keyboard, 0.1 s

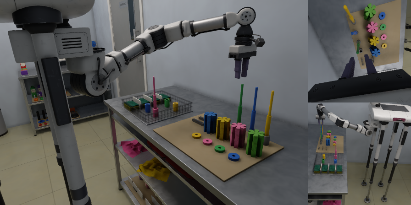R 350 199 855, 0 100 -1, -86 0 -52, 30. Base. Camera 471, -2 33 94, 100 5 0

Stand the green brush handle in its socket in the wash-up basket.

> d2 f3 s1
